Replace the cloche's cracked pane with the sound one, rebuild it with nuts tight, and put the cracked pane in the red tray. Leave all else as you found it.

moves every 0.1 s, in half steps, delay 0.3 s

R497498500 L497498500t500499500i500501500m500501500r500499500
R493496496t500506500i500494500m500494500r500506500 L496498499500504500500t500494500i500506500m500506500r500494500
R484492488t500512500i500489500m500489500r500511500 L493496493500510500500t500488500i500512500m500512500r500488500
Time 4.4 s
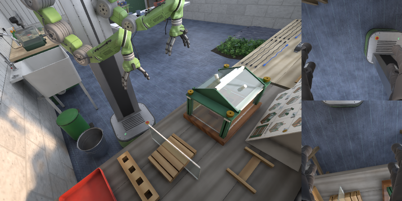C543 R456615426500600500589500546126t518426647i518574647m482574647r482426647e386574451 L525601480500600500411500454126t518574647i518426647m482426647r482574647e454558504

R467484474t500511500i500489500m500489500r500511500 L488494483500524500500t500489500i500512500m500512500r500488500
R449474458t500509499i500490499m500490499r500510499 L482490472500538500500t500491500i500511500m500511500r500489500
R434466444t500506500i500489500m500489500r500511500 L476488464500550500500t500494500i500511500m500511500r500489500
R424462435t500505500i500489500m500489500r500511500 L472486457499558499500t500495500i500511500m500511500r500489500
R420460431t500505500i500488500m500488500r500512500 L470486456499562499500t500495500i500511500m500511500r500489500
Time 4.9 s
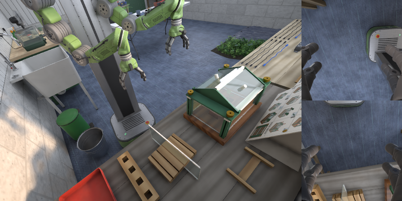C543 R450612420500600500589500546106t518439647i518561647m482561647r482439647e383574450 L524600477500600500405500469105t518561647i518440647m482440647r482560647e454558504

R421458429t500507500i500489500m500489500r500511500 L472488457500562500500t500493500i500511500m500511500r500489500
R421458429t500508500i500489500m500489500r500511500 L473488456499562501500t500492500i500511500m500511500r500489500
R421458429t500508500i500488500m500488500r500512500 L473488456499562501500t500491500i500512500m500512500r500488500
R420458431t500508500i500488500m500488500r500512500 L473488456500562500500t500491500i500512500m500512500r500488500
R420458431t500509500i500488500m500488500r500512500 L473486456500562500500t500491500i500512500m500512500r500488500
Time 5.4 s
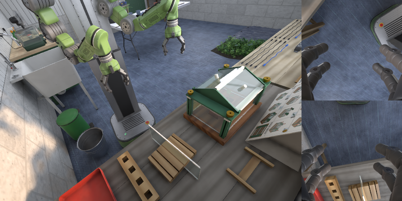C543 R430602402501600500589499546079t518449647i518544647m482544647r482456647e375568448 L517597465501600500403501523078t518551647i518457647m482457647r482543647e453558503

R420460431t500509500i500488500m500488500r500511500 L473486456499562501500t500492500i500511500m500511500r500489500
R424460432t500511500i500495500m500495500r500505500 L473486456499562501500t500489500i500506500m500506500r500494500
R433464440t500512500i500495500m500495500r500505500 L472488457500564500500t500488500i500504500m500504500r500496500
R443470452t500512500 L472488457500562500500t500492500
R459478467t500512496i500479493m500479493r500522493 L473488456499562501500t500487496i500521493m500521493r500479493
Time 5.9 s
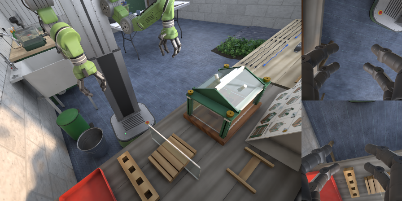C543 R410591384501600501589499546048t518463647i518527647m482527647r482472647e371557444 L510594453500600500430500571048t518536647i518473647m482473647r482527647e454557500

R474486478t500502500i500499500m500499500r500501500 L473486456499562501500t500497500i500501500m500501500r500499500
R485492489t500500501 L474488457500562500500t500491498i500510497m500510497r500490497
Rt500498502 L474486457500562500500t500502502i500490503m500490503r500510503
L475488457500562500500t500502501
L473486456499562501500i500492502m500492502r500508502
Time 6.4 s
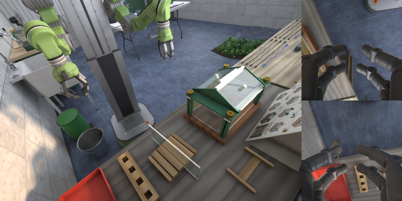C543 R401587376500600500589500546030t518475646i518520646m482520646r482480646e369552440 L503591442500600500480500598025t518523646i518482645m482482645r482518645e456556496

L473488458499562501500
L473488458499560501500
L478488463500552500500
L481490471500542500500
Re501502499 L487492479497530500500e500482492
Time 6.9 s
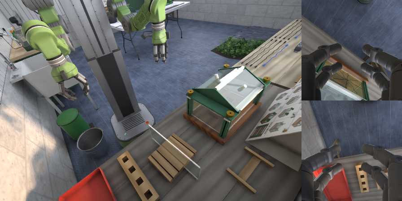C543 R401587376500600500589500546034t518475647i518524647m482524647r482475647e369552440 L497588430500600500535500594034t518525647i518475647m482475647r482525647e458553490

L491496489497520500500
L496496496499510499500
L497498500500504500500
hold
hold
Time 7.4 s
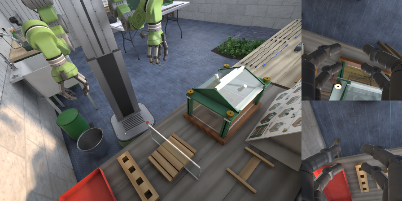C543 R401587376500600500589500546034t518475647i518524647m482524647r482475647e369552440 L494587425500600500558500582034t518525647i518475647m482475647r482525647e458550488

hold
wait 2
R499498504 L497498506
hold
hold
R499498501
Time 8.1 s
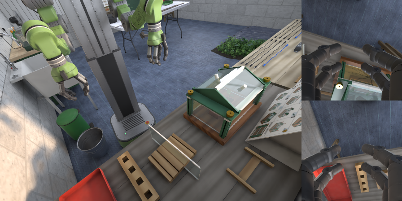C543 R401586376500600500589500546034t518475647i518524647m482524647r482475647e369552440 L493586425500600500558500582034t518525647i518475647m482475647r482525647e458550488

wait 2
B504505501
B509512504
B516520507
B522528509
L511504500 B528535511
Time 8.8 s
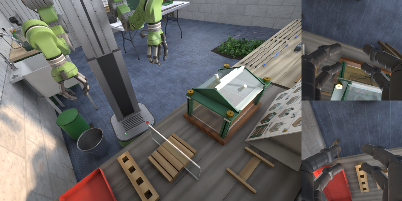C543 R402586375500600500588500547034t518475647i518524647m482524647r482475647e372552440 L494586425500600500558500582034t518525647i518475647m482475647r482525647e460550488

B532542514
B536547516
B539552517
B541554517
B543556518
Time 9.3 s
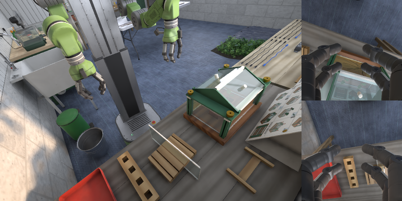C543 R429586372500600500587500550034t518475647i518524647m482524647r482475647e399552435 L519586425500600500554500584034t518525647i518475647m482475647r482525647e485550486

B544557519
B543557519
B541554518
B539551517
B536547515
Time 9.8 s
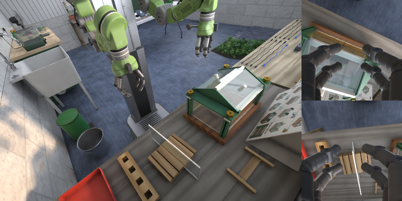C543 R473586369500600500583500556034t518475647i518524647m482524647r482475647e439552430 L559586428500600500549500587034t518525647i518475647m482475647r482525647e521550487

B532542513
B527535512
B522528510
B516520507
B510512504
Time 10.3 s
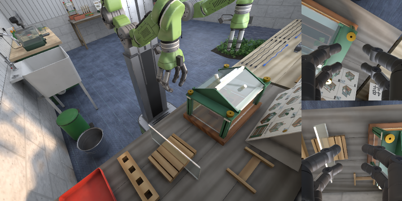C543 R511586369500600500580500560034t518475647i518524647m482524647r482475647e471552428 L595587433499600500544500590034t518525647i518475647m482475647r482525647e550550489

hold
hold
hold
hold
hold
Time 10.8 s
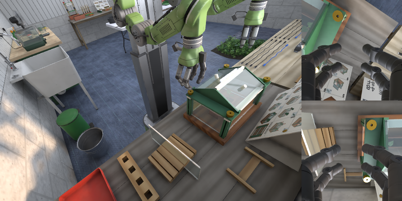C543 R523586369500600500579500562034t518475647i518524647m482524647r482475647e480552428 L605587434499600500542500591034t518525647i518475647m482475647r482525647e558550490

hold
hold
hold
hold
hold
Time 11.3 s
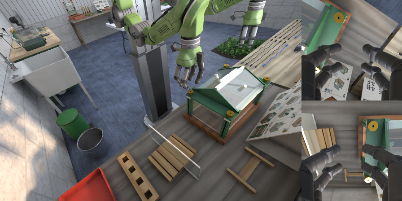C543 R522586369500600500579500562034t518475647i518524647m482524647r482475647e480552427 L605586434500600500542500591034t518525647i518475647m482475647r482525647e558550490

hold
E489503
E467509
E444515
E437517
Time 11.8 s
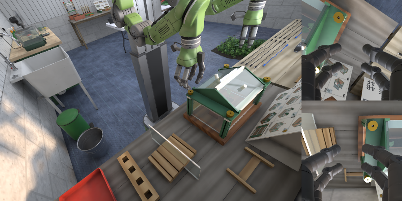C543 R522586369500600500579500562034t518475647i518524647m482524647r482475647e480552427 L604586434500600500542500591034t518525647i518475647m482475647r482525647e558550490

E452513
hold
hold
hold
hold
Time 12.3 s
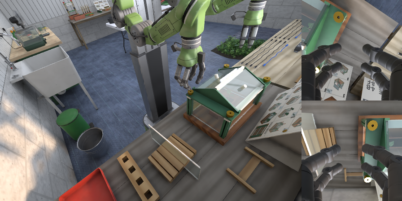C543 R522586369500600500579500562034t518475647i518524647m482524647r482475647e480552427 L604586434500600500542500591034t518525647i518475647m482475647r482525647e558550490

hold
hold
L495498491
L490498477503500500500
L485500455505500497500
L477500432507500495500e511482453
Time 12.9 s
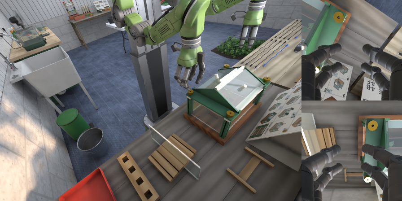C543 R522586369500600500579500562034t518475647i518524647m482524647r482475647e480552427 L604586434500600500542500591034t518525647i518475647m482475647r482525647e558550490

L472506409508500496500
L467512396511500496500
L464518390509500495500
L462518389508500493500
L464520390508500493500
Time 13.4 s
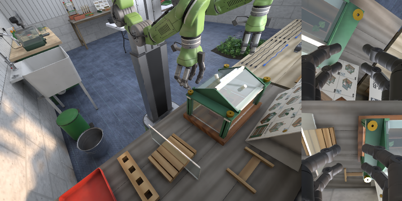C543 R522586369500600500579500562034t518475647i518524647m482524647r482475647e480552427 L599588415502600508542492590034t518525647i518475647m482475647r482525647e561545475

Re501502498 L466520392509500495500e502456397
L468522398507500495500
L470522408505502497500
L476522427502502497500
L482518442501500496500e498474438
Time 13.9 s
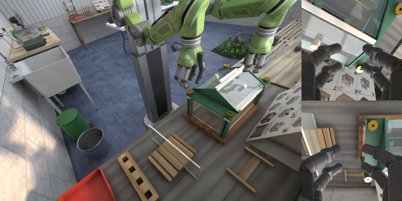C543 R522586369500600500579500562034t518475647i518524647m482524647r482475647e480552428 L590594387507598519541480589034t518525647i518475647m482475647r482525647e563536449

L488514463500500497500
L493508479
L498502493
hold
L500498503
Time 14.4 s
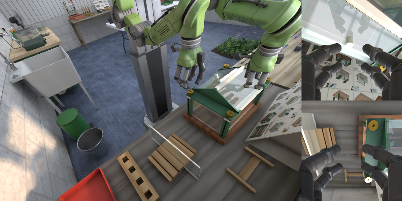C543 R522586369500600500579500562034t518475647i518524647m482524647r482475647e480552428 L586598373509597523541476588034t518525647i518475647m482475647r482525647e562528434

hold
L500498503500500500500
hold
hold
hold
hold
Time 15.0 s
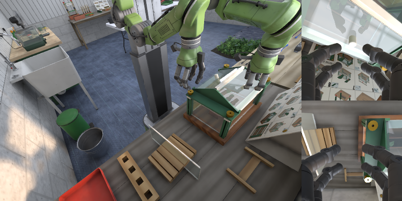C543 R522586369500600500579500562034t518475647i518524647m482524647r482475647e480552428 L586599372509597522541476588034t518525647i518475647m482475647r482525647e562528433

hold
L501498506
hold
L501498506
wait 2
L499508507
L500518510t500497500i500503500m500503500r500497500
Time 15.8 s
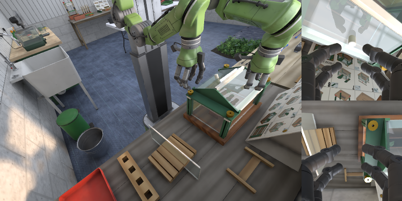C543 R522586369500600500579500562034t518475647i518524647m482524647r482475647e480552428 L586599372509597522541476588034t518525647i518475647m482475647r482525647e562529434

L503530512t500495498i500507498m500507498r500493498
L503532512t500498500i500502500m500502500r500498500
L504528511
L502518507t500499501i500501501m500501501r500499501
L501508506t500495500i500504500m500504500r500496500
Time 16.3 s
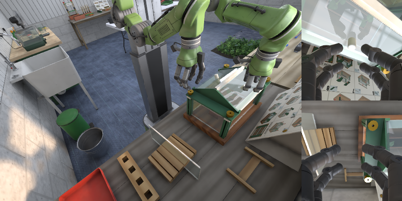C543 R522586369500600500579500562034t518475647i518524647m482524647r482475647e480552428 L586604374509597522541476588026t518521646i518479646m482479646r482521646e562532435

L499504504t500495500i500505500m500505500r500495500
L499500504t500495500i500505500m500505500r500495500
Lt500495500i500505500m500505500r500495500
Lt500495500i500505500m500505500r500495500
Lt500495500i500505500m500505500r500495500
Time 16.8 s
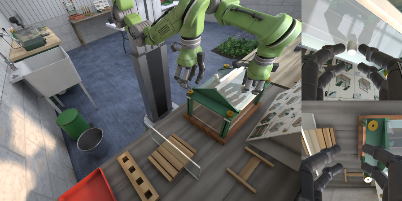C543 R522586369500600500579500562034t518475647i518524647m482524647r482475647e480552428 L587607374509597522541476588018t518517647i518483647m482483647r482517647e562533435

Lt500500499i500501500m500505500r500495500
Lt500501499i500500499m500505500r500495500
Lm500505500r500495500
Lm500505500r500495500
R502498504 L499496504t500497499i500504498m500504498r500496498
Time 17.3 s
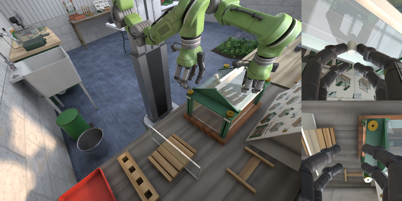C543 R522586369500600500579500562034t518475647i518524647m482524647r482475647e480552428 L586607374509597522541476588014t518515647i518485647m482490647r482510647e562533435

R509500507497500498500 L499490504t500491497i500514495m500512494r500488494
R522504514495500496500 L501482506t500485494i500522491m500520489r500480489
R541510525491500493500e503526512 L501474506t500484492i500524488m500522487r500478487e503492500
R563514537486500489500e503514510 L502468507t500483493i500524489e500496503
R581520549480500484500e502506514 L510466513498500499500i500523489e503502512
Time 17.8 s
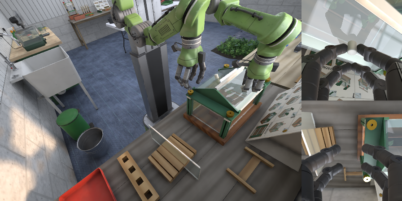C543 R524587370501600499579500562034t518475647i518524647m482524647r482475647e480553428 L587606374509597522541476588011t518514646i518487646m482494646r482506646e562533435

R593522560476500481500 L523466523497500498500
R592524574473502479500 L545466543494500495500t500484492
R583522583474502477500 L563464559492500494500
R572520587476500479500 L579468575489500491500
R559518584479500481500 L586472578489500491500
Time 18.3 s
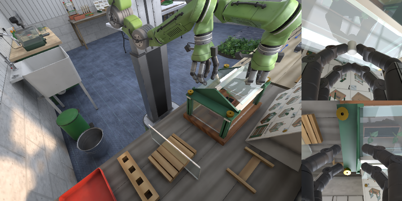C543 R545592382513597481579501561034t518475647i518524647m482524647r482475647e479560436 L592598378511598519541478589010t518513646i518487646m482495645r482505645e563535441

R544516573484500485500 L590484583489500491500
R533512559487500487500 L591492582489500489500
R523508539492498491500 L591498582489498489500
R513504523494498495500e498502503 L591498579489498489500e518544558
R504502511 L591502579487500490500
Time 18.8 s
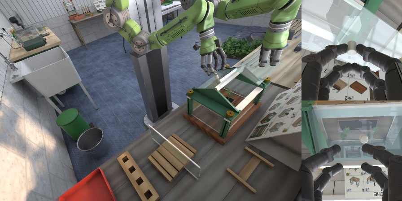C543 R560597401527590465580500561034t518475647i518524647m482524647r482475647e474568443 L614592398519598508540485591010t518513646i518487646m482495645r482505645e568546461

L588510582489500489500
L587520581489500489500
L582538577490500490500
L575556569490500490500
L569572561490498490500
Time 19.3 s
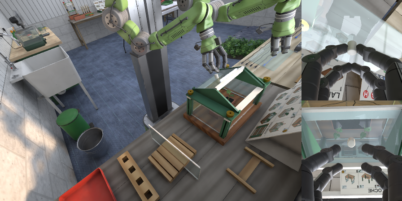C543 R562597404529588463579500561034t518475647i518524647m482524647r482475647e473568444 L638595418527596497538492592010t518513646i518487646m482495645r482505645e572556476

L558588553492498491500
L548598545492500494500
L537606537494500495500
L532608530495500493500
L526606525495500493500
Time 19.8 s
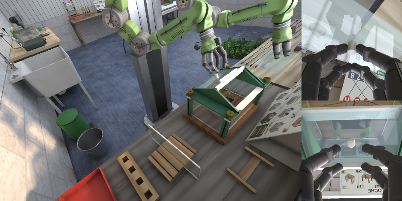C543 R562597404529588463579500561034t518475647i518524647m482524647r482475647e473568444 L656614433533594489537497593010t518513646i518487646m482495645r482505645e573565485

L523600523495500493500
L520582520
L515564514497500498500
L508542509497500498500
L502526504
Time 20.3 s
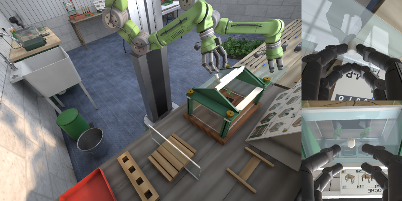C543 R562597404529588463579500561034t518475647i518524647m482524647r482475647e473568444 L664641440537592486537499593010t518513646i518487646m482495645r482505645e575569488

L499510502
hold
hold
hold
hold
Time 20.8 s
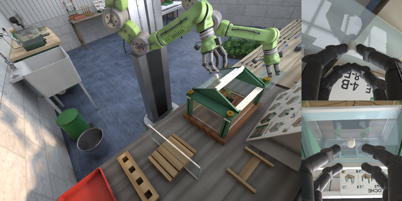C543 R562597404529588463579500561034t518475647i518524647m482524647r482475647e473568444 L666647442538591485537500593010t518513646i518487646m482495645r482505645e577570488

L497496498
L497496495
hold
hold
hold
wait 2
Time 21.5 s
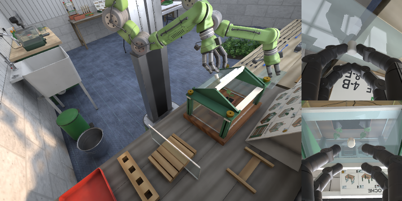C543 R562597404529588463579500561034t518475647i518524647m482524647r482475647e473568444 L666647441538591485537500593010t518513646i518487646m482495645r482505645e577570487

hold
R499508494 L497510500
R503518490t500503500i500498500m500498500r500502500 L497524500
R507526488t500505499i500493498m500493498r500507498 L496536502502502501500
R508530486t500502500i500498500m500498500r500502500 L498540503
R506526489 L499532502500502500500
R502516494t500502501i500499501m500499501r500501501 L497522500t500488495i500518492m500516492r500484492
R500508497t500505500i500496500m500496500r500505500 L496508502t500496499i500507498m500506498r500494498
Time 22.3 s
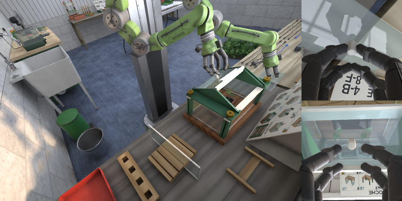C543 R563602402529588463579500561027t518478646i518521646m482521646r482479646e474570443 L666653441537592485538500593010t518513646i518487646m482495645r482505645e580569486

Rt500506500i500495500m500495500 Lt500501500i500499500m500499500r500501500
R497500500t500506500i500495500m500495500r500505500 Lt500501500i500499500
Rt500505500i500495500m500495500r500505500 Lt500502499i500498499m500499499r500501499
Rt500505500i500495500m500495500r500505500 Lt500502499m500498499r500502499
Rt500501500i500495500m500495500r500505500 Lt500505500i500495500m500493500r500507500
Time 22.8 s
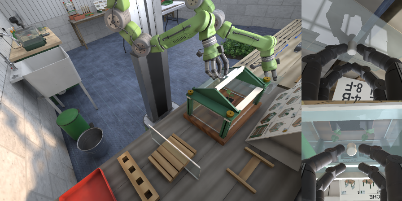C543 R564605400529588463579500561018t518483647i518518647m482518647r482483646e474570443 L666657441537592485538500592013t518515647i518486647m482493646r482507646e580569486

Ri500500499m500495500r500505500 Lt500506501i500493501m500488501r500512501
Ri500500499m500495500r500505500 Lt500503500i500495500m500489501r500511501
Rt500501499m500495500r500505500 Lt500501500i500498500
Rm500495500r500505500
Rt500506498i500494498m500495498r500505498 L497496500
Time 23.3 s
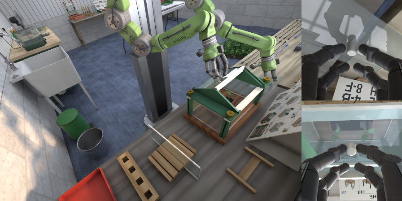C543 R564605400529588463579500561014t518485647i518515647m482511647r482490647e474570443 L665657441537592485538500592025t518520646i518480646m482485646r482515646e580569486

R497492500t500512495i500485494m500487493r500513493 L493486502r500501500
R497482500t500518492i500476489m500479487r500521487 L489474504t500502500i500498500m500497500r500503500
R497472500t500517492i500475488m500478487r500521487 L482460506
R498468499t500517492r500521488 L475450503500498500500
R503462492 L461442492500492503500
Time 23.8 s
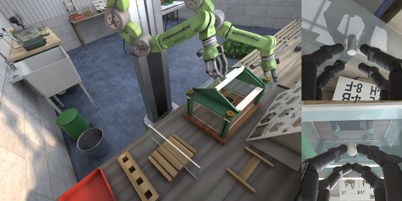C543 R564604400529588463579500561011t518487646i518514646m482506646r482494646e475570443 L665656441537592485538500592026t518521646i518479646m482480646r482520646e578570487

R512458481 L447436476502484507500
R528448461 L431428461503478510500
R540440442 L421420451504474511500
R547428427 L417418447504472511500
R540424420500496500500 L415416446503470512500
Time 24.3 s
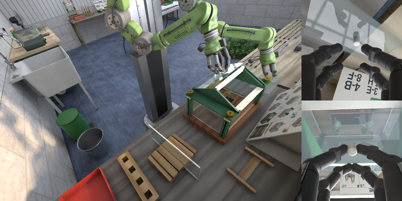C543 R566595397529588463579500561010t518488646i518514646m482505645r482495645e481567441 L655642439536593488531500595029t518523646i518477646m482477646r482523646e569571489

R518428410503486502500 L414416448500470513500
R487438403505478504500 L413414449500470513500
R447458405506470505500 L411414448502470514500
R418476413508464506500 L411414448502470514500
R403490419508460509500 L411414448500472513500
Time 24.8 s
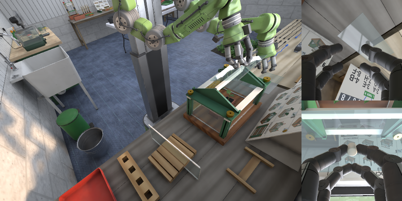C543 R575578377529589466575500566010t518488646i518514646m482505645r482495645e496557428 L634621426529596497506501600030t518523646i518477646m482477646r482523646e564565484

R400496424507460511500 L413414449500472513500
R398498425504460511500 L412418446499470514500
R400498427503460512500e475460455 L411428445496468515500e499462472
R402498428503460512500 L402446441496466515500
R402502428502460514500 L396468439496464515500
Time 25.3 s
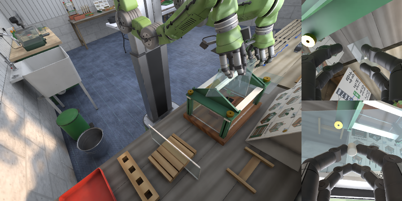C543 R554574355532593483549499587010t518488646i518514646m482505645r482495645e489551416 L612599413519598503481500598030t518523646i518477646m482477646r482523646e562553475

R401510432502460514500 L394492440496464515500
R397518437500460513500 L399508444493466515500
R396530444500462513500 L416514452493470512500
R399542451499464514500 L433516465495476509500
R403552462497466513500 L454510477495484506500
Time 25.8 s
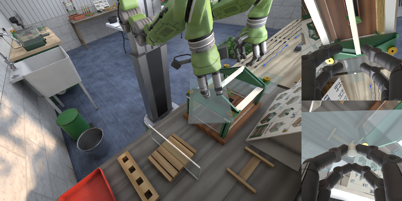C543 R528576336525597496515500599009t518488646i518514646m482505645r482495645e483541404 L586591397507600503452500588030t518523646i518477646m482477646r482523646e557545466

R407564470497468510500 L473506486496492505500
R412574479497470510500 L488502496498496503500
R416580485497472510500
R416584490497474510500
R418586491497476508500
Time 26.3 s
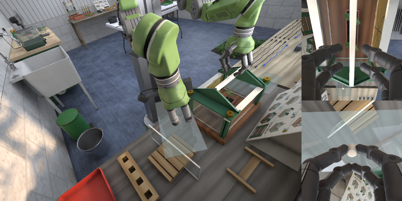C543 R502590324516599503484500599009t518488646i518514646m482505645r482495645e476541398 L572594389501600501439500579030t518523646i518477646m482477646r482523646e554544463

R418590491494476508500
R418588491494476508500
R418588491494476508500
R421586491494478508500
R425584492494478508500
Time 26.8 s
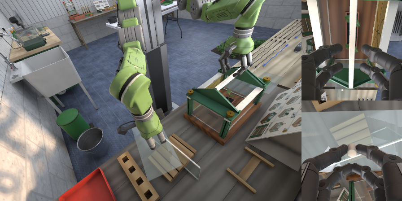C543 R480613321508600504462500592009t518488646i518514646m482505645r482495645e469548396 L572594389500600500439500579030t518523646i518477646m482477646r482523646e555544464

R429576493494478508500t500516493i500475487
R441564494495482506500
R454550494493486505500
R470532497495490503500
R483518499496494502500
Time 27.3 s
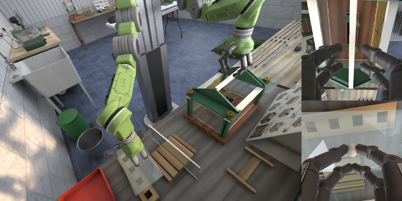C543 R459635318502600502444499583009t518488646i518513646m482505645r482495645e463552391 L572594389500600500439500579030t518523646i518477646m482477646r482523646e555544464

R493506502
hold
R500496503
R502496501499500502500
hold
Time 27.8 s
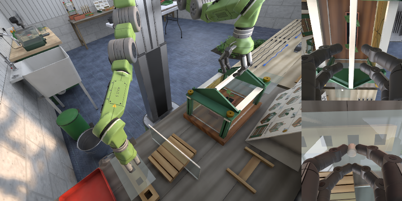C543 R453642317500600501439500579009t519488646i518513646m482505645r482495645e461553390 L572594389500600500439500579030t518523646i518477646m482477646r482523646e555544464

R500496503
hold
hold
L501498506
R502494504 L502498507
L502500507
